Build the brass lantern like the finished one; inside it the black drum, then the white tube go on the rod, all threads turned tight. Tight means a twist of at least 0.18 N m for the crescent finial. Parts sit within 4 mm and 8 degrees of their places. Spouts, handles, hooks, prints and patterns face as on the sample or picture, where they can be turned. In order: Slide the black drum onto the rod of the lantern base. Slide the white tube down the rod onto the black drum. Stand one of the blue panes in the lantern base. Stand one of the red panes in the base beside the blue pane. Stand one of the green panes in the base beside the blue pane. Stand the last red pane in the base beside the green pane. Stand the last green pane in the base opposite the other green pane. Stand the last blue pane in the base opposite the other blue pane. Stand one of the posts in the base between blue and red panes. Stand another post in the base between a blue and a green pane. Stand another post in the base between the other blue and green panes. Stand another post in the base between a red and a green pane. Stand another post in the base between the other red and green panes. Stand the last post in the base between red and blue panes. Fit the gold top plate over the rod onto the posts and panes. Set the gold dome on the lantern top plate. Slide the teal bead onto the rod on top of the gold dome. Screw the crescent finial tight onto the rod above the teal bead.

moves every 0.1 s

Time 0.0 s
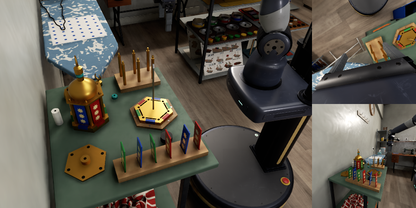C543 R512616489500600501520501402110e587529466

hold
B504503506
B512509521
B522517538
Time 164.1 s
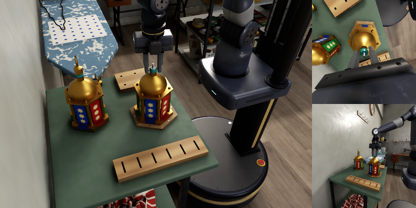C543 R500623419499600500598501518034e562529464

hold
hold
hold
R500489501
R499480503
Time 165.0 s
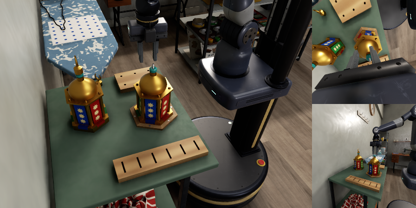C543 R495619430499600500597501525034e564528468

R471520538501485500500
R466523535501484500500
R461525531500484500500
R458524527500484500500
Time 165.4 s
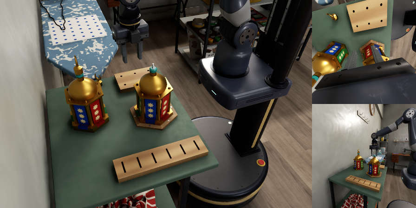C543 R480629444500600500588500547044e553531468

R455524525501484500500
R454524523501484501500
R454524521500483501500
R455525519500483501500
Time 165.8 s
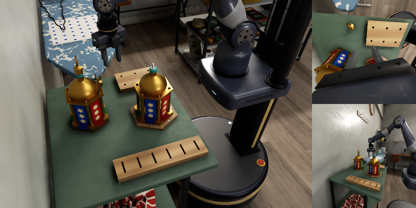C543 R460640454501600500574499567044e535540468

R456527518500485501500
R460528517500488501500
R471527513500493501500
R483523507500497501500
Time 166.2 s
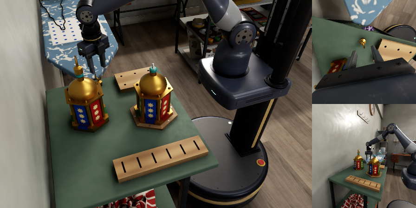C543 R445652460500600500563499578044e519551469

R493514503
R498507501
hold
R501500500
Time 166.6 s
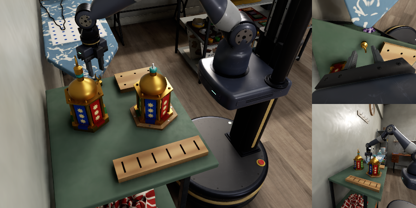C543 R444655460500600500563500578044e516554469

hold
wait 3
R501508500
R501518500
R501528500
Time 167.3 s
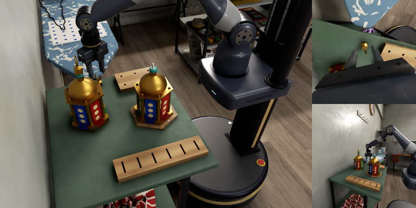C543 R444659460500600500563500578044e515555469

R501531500
R501526500
R501516501
R501508501
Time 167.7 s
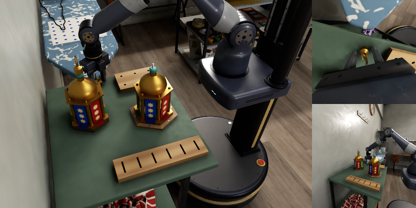C543 R444670460500600500563500578044e511560469

hold
R501499500
R501499500500500500460
R501499500500500500460
R501499501500500500460
hold
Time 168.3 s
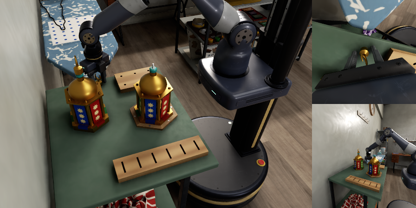C543 R444671460500600501563500578044e510561469

hold
hold
R501499500500500500464
hold
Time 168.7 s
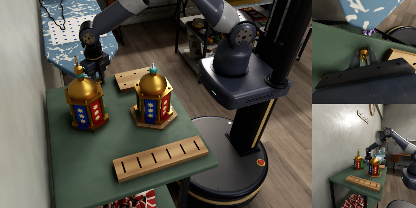C543 R444670460500600501563499578025e510561469

hold
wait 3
R501489500
R502477499
R507467496
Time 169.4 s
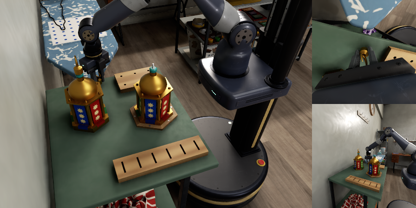C543 R444666460500600501563500578025e512558469

R513463492
R521461486500499500500
R527462481
R533463477
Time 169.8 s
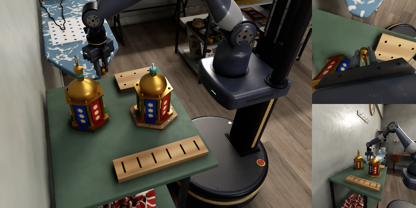C543 R452650454500600501562500578025e523548467

R535466476500499499500
R535468476
R535469475500499500500
R536470475
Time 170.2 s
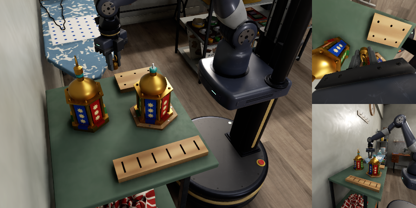C543 R467636443500600501561499579025e539538465

R536469475500499500500
R536469475499499499500
R535469475499499499500
R536469475
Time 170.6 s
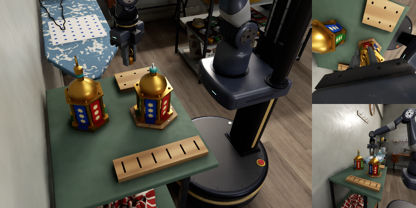C543 R482623432499600500560500580025e553532465

R536471475500499500500
R534475476
R531481479
R523492484
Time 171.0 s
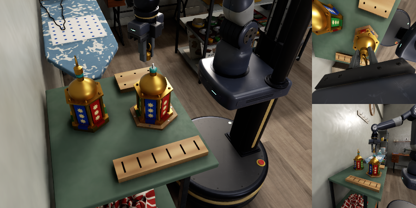C543 R497612422499600501559500580025e564528466

R514503491
R505506496
R501504499
hold
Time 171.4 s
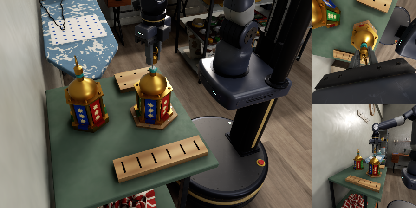C543 R500614419499600501559500580025e565528466

hold
hold
R500501501500499499500
R500502502499498499500
R499503502499498499500
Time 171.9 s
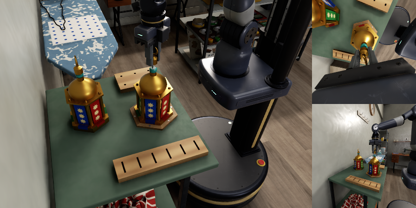C543 R500615419500600500558500581025e564528466

R500503501
R500505501
R500505501
R500505501
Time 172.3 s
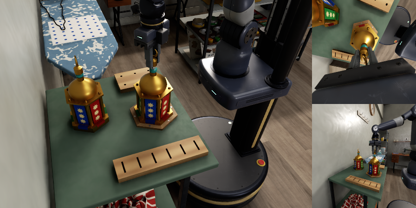C543 R500617419501600500558500582025e564529465

R500504501
R500504501
R500504501
R500503501
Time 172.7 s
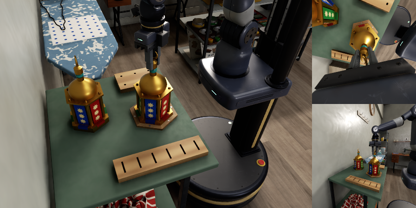C543 R500618419501600500558500582025e563529465

R500499501
hold
hold
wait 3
R500500501500510500500
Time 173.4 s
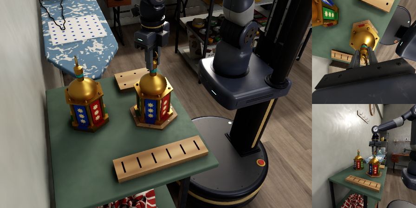C543 R500618419501600500559500581025e563529465

R500501501500529500500
R500502501500542500500
R500502501501546500500
R500502501501547499500
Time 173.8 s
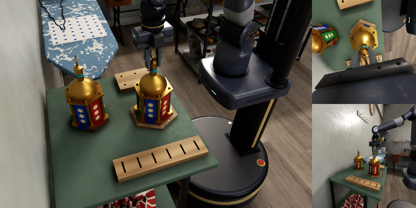C543 R500618419500600500594500533025e563529465

R500502501501547499500
R500501501501548499500
R500501501500548499500
R500501501500548499500
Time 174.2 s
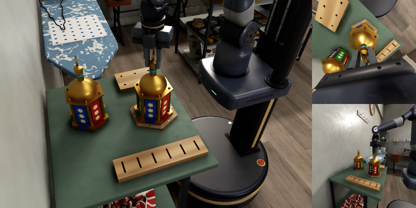C543 R500618419500600499593500464025e564529465

R500501501501547499500
R500502501501547499500
R500502501500547499500
R499501501500548499500
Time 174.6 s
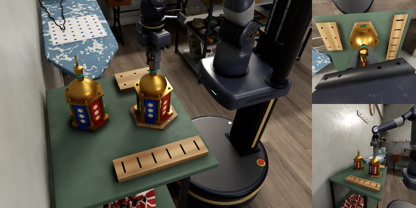C543 R500619419500600500548500413025e564529465

R499501501500548499500
R499502501500547499500
R499502501500547499500
R499501501501547499500
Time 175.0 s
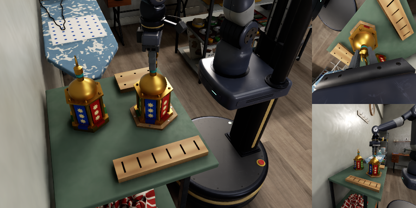C543 R500619419501600500481500402025e563529465

R499501501501548500500
R499502501501547500500
R499502501500547500500
R499501501501548500500
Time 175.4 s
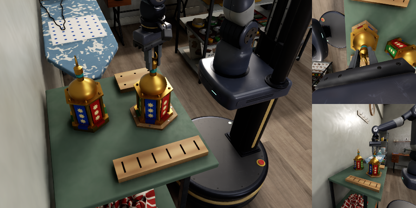C543 R500619419501600499422500438025e563529465

R499501501501547500500
R500501501501547500500
R500502501500547499500
R500501501500547499500
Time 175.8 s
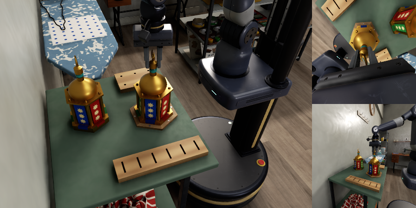C543 R500619419500600499400500503025e563529465

R500501501501547499500
R500501501501547499500
R500502501501545499500
R500502501500530499500
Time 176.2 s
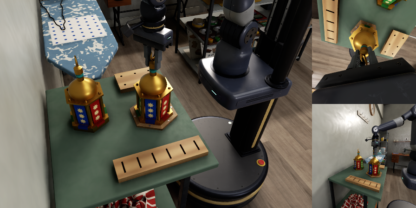C543 R500619419500600500423500564025e563529465

hold
hold
hold
R500500501500500500500
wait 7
R500500501500500500517
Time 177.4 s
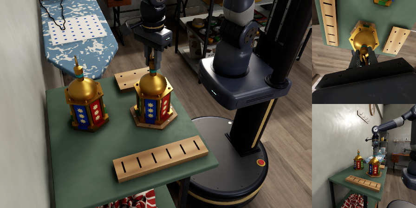C543 R500619419500600500426500567025e563529465

hold
hold
hold
R500499501500496500500
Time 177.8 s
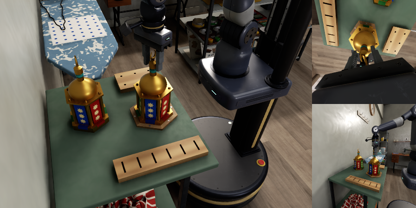C543 R500619419500600500426500567042e563529465

R500500501500476500500
R500501501500456500500
R500501501499446500500
R501500501499444500500
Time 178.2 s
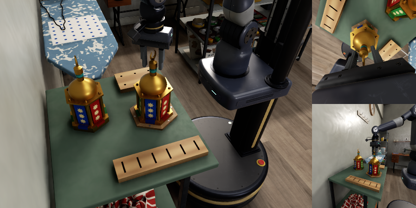C543 R500619419501600500402501519042e563529465

R501500501499444500500
R500500500499444500500
R500499501499443501500
R500499501499444501500
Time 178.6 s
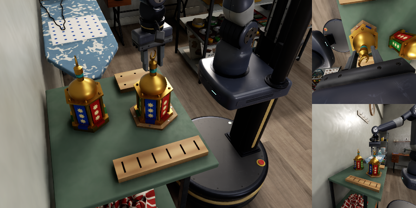C543 R500619419501600499420500439042e563529465

R500499501500444500500
R500500501500444500500
R500500501499444501500
R501499501499444501500
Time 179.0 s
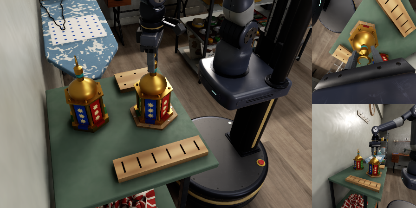C543 R500619419501600500492500400042e563529465

R501499501499444500500
R500499501500444500500
R500500501500444500500
R500500500499443500500
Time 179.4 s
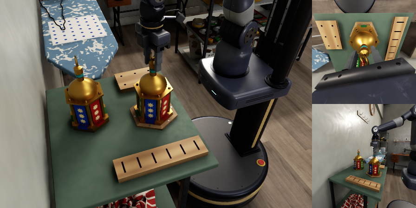C543 R500619419501600500568499427042e563529465

R500500500499444500500
R500499501499444501500
R500499501499444501500
R500499501499444501500
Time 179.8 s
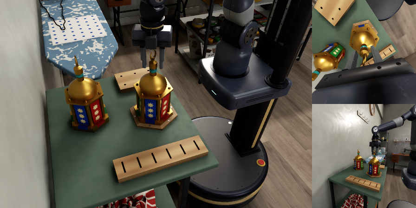C543 R500619419501600500600499502042e563529465

R500500501499444500500
R501499501500444500500
R500499501500444501500
R500499501499444501500
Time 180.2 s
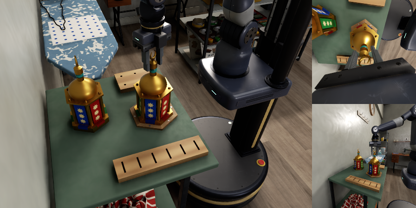C543 R500619419501600500566499575042e563529465

R500500501499444500500
R500500501499444500500
R500500500499444501500
R501499501499448501500
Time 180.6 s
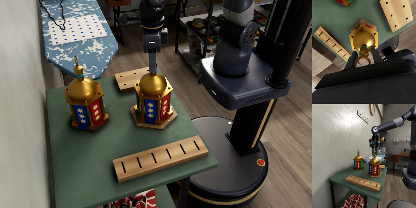C543 R500619419501600500488500599042e563529465

R501499501500467500500
R500499501500488500500
hold
R500500501500500500460
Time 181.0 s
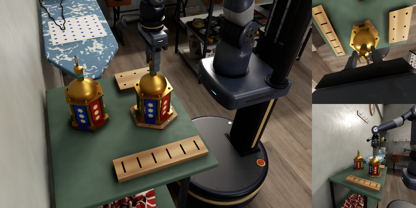C543 R500619419501600500460500592042e563529465

R501500501500500500460
R500500501500500500462
R500499501
hold
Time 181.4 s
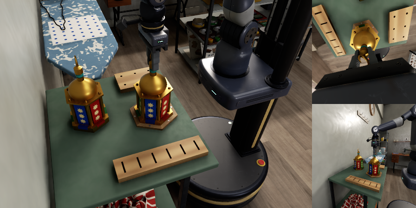C543 R500619419501600500460500591025e563529465

R500499501
hold
hold
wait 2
R500499502
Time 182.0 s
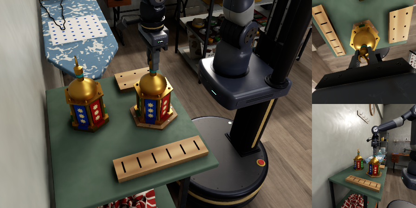C543 R500619419501600500460500592025e563529465

hold
hold
hold
R499499502500524500500
R499499502500547500500
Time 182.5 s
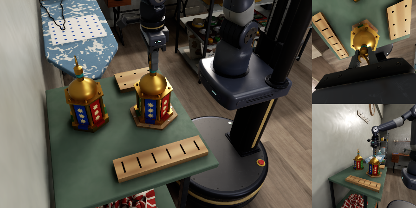C543 R500619419501600500482500598025e563529465

R500499502500555500500
R500499502501556499500
R500499502501557499500
R500499502501558499500
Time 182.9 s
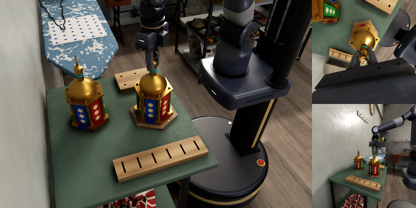C543 R500619419501600499560500580025e563529465

R499499502501557500500
R499499502501557499500
R500499502501557499500
R500499502501557499500
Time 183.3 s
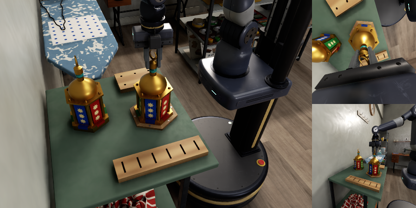C543 R500619419500600499600500509025e563529465

R500499501501557499500
R499499502501557499500
R499499502501557499500
R499499501501557499500
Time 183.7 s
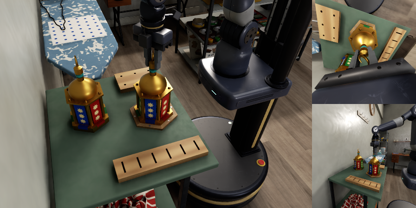C543 R500619419501600500573499432025e563529465

R500499501501557499500
R499499501500557500500
R499499502500557500500
R499499502500557500500
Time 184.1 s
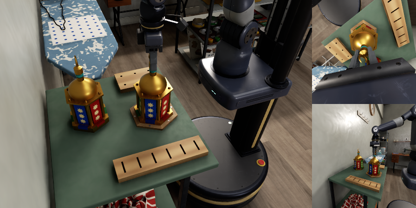C543 R500619419501600499499499400025e563529465

R499499502501557500500
R499499502501557499500
R499499502501557499500
R500499502501557500500
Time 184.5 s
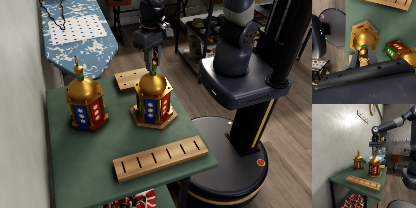C543 R500619419501600499425500434025e563529465

R500500502501557500500
R500500502501557499500
R499499502501558499500
R499499502501557499500
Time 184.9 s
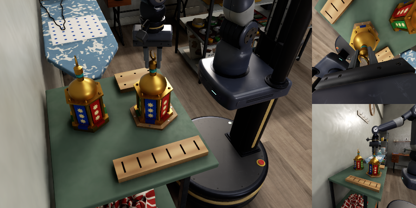C543 R500619419500600499401501512025e563529465

R500500502501556499500
R500500502501553499500
R500500502500535499500
hold
